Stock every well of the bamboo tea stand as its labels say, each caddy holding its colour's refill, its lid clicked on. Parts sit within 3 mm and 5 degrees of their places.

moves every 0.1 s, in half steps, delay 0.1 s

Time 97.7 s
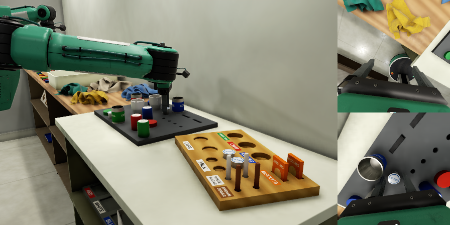C516 R493588557500600500487500401048e490527464 L357538614499600500579501438110e265495615

hold
hold
R500498500502498501483
hold
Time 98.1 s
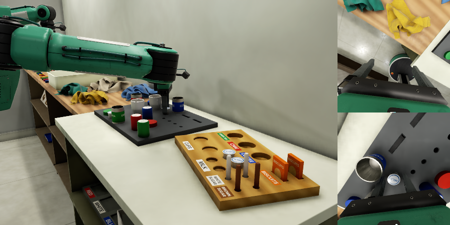C516 R493589557500600500487500401048e490528464 L357538614500600500579501438110e265495615

R501498498500500500500
R499498497
hold
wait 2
R499484497
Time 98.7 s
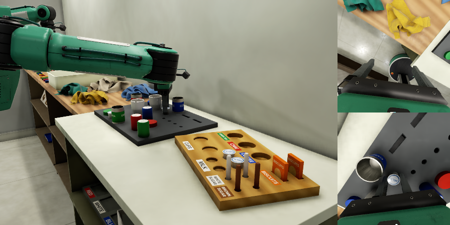C516 R493589557500600500487500401034e490528464 L357538614500600500579501438110e265495615

R500468494
R505450477
R511446453
R518454424
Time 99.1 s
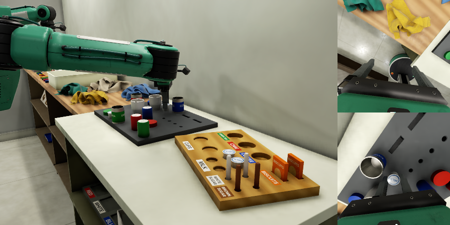C516 R494583555500600500487500401034e491525462 L357538614499600500579501438110e265495615

R525468403
R528482391500500500500
R527490389
R526496391
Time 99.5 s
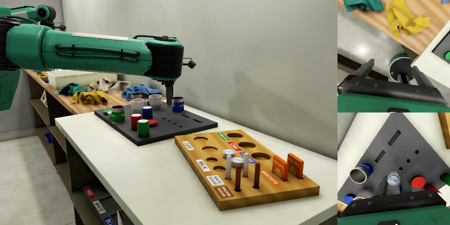C516 R499576537500600500487500401034e493522443 L357538614500600500579501438110e265495615

R528498393
R528498393e485482407
R526498391
R526498391
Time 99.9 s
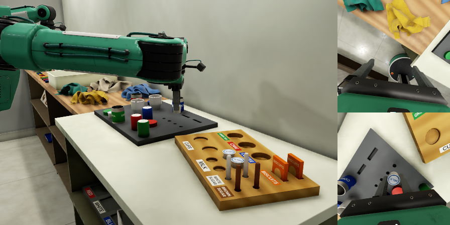C516 R505576514500600500487500401034e491519421 L357538614500600500579501438110e265496615

R526500391
R528498391
R528498391
R526498393
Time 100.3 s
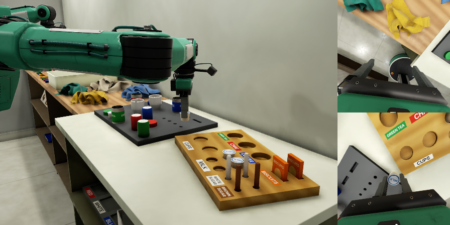C516 R511576491500600500487500401034e485515401 L357538614499600500579501438110e265496615

R526498393
R526498393
R526498393
R526498393
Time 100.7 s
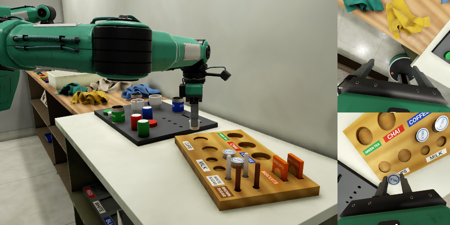C516 R517576468500600500487500401034e475511384 L357538614499600500579501438110e265496615

R528500393
R526504393e460486456
R526506393e460490460
R526514399
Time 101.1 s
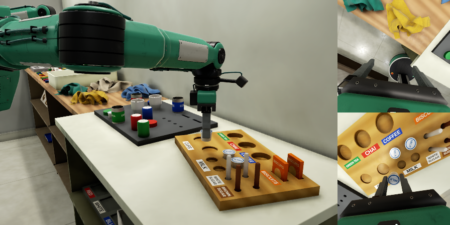C516 R523576445500600500487500401034e465506373 L357538614499600500579501438110e266496615

R522524412
R512528441
R506524468
R501514490
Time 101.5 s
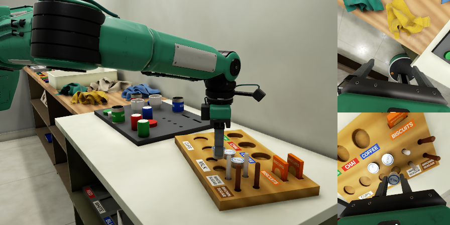C516 R528581427500600500487500401034e459504367 L357538614499600501579501438110e266496615

R499504497
hold
hold
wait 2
R497496503
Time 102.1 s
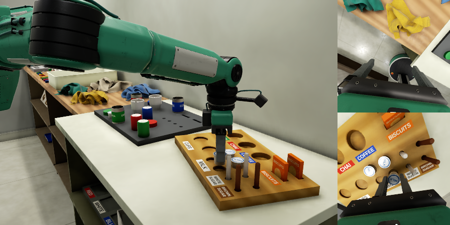C516 R528583425500600500487500401034e459504367 L357538614499600501579501438110e266495615

hold
hold
hold
R496508499
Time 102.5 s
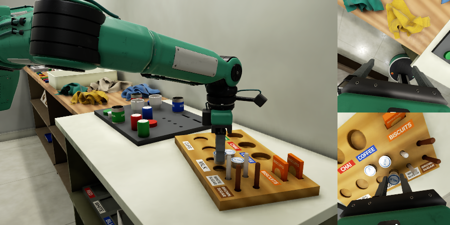C516 R528583426500600500487500401034e459504367 L357538614499600501579501438110e266495615

R496518499
R498522499
R497518501
R497512501
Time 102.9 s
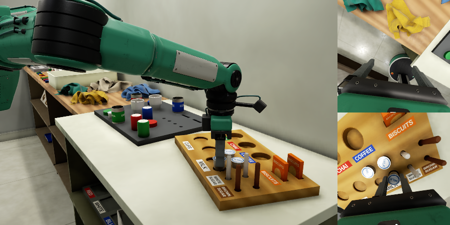C516 R528587426500600500487500401034e460504368 L357538614499600501579501438110e266495615

R498508499
R498504499
R498502499
hold
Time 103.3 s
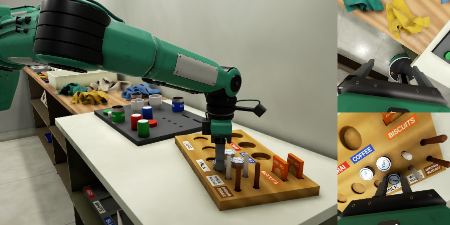C516 R528589426500600500487500401034e461504369 L357538614499600501579501438110e266495615

hold
R498498499500500500509
hold
hold
hold
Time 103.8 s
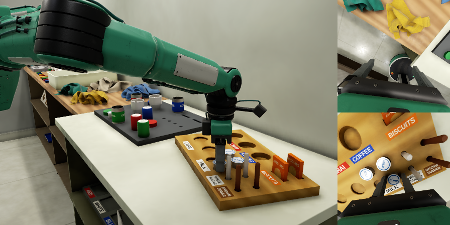C516 R528589426500600500487500401043e461504369 L357538614499600501579501438110e266495615

R496494499
R496482499
R496466501
R488442511
R479424525501502498500e488500490
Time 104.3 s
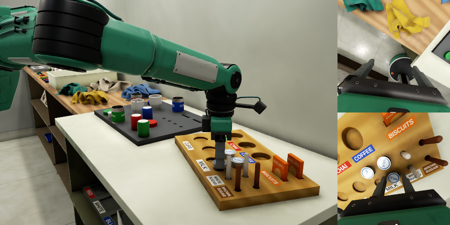C516 R528586426500600500487500401043e460504368 L357538614499600501579501438110e266495615

R461428549501504498500e497508497
R445446568500504500500
R434466582500504500500
R432480588500506500506
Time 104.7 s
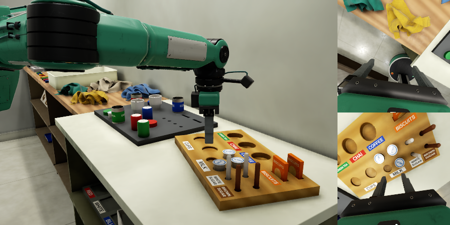C516 R521573435501600500485500401043e459504367 L357538614499600501579501438110e266496615

R430490589499506502500
R430496589499506502500
R430498589502506501500
R430498589502506501500
